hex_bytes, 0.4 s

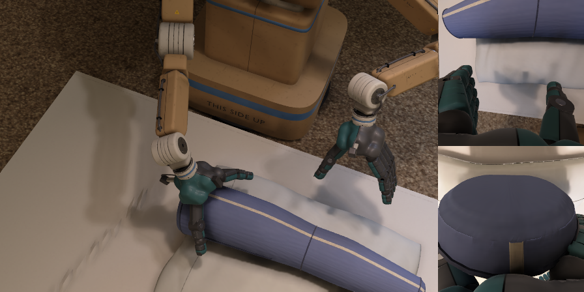R 72 1441 772, 51 83 -20, 38 -1 92, 156, tips 0 -123 161, 43 124 164, 14 124 164, -14 124 164, -43 124 164. L 428 1355 837, 5 92 -40, -91 21 36, 156, tips 0 97 180, 43 -93 183, 14 -93 183, -14 -93 183, -43 -93 183. Camera 1673, 4 82 57, 100 -5 0

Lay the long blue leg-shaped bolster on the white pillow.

7F47FB7A780080080000080080880C8007F080B8008008008007F0803800800800800800800800800800000800800800800800800800800800800800800800800800
